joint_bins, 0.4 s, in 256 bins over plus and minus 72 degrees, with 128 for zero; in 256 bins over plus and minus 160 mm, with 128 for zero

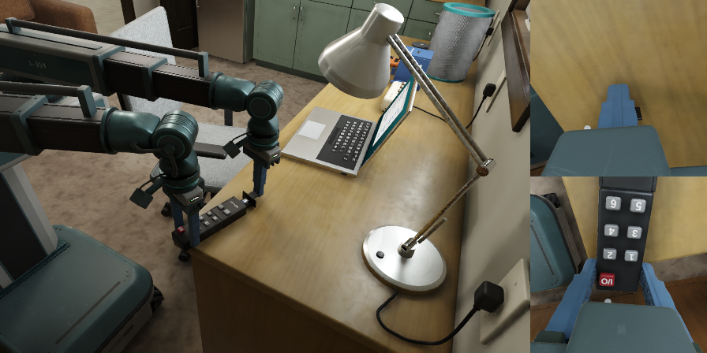R joints -26 92 96 0 -91 -46, 575 90 25, -1 0 -100, 95 -30 -1, 45. L joints 11 86 111 0 -90 61, 636 286 25, 0 0 -100, 95 -30 0, 0. Torso joints 524. Camera 905 -252 561, -33 70 -63, 88 47 6

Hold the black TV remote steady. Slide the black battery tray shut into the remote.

128 128 128 128 128 128 113 125 125 124 128 128 131 0 128
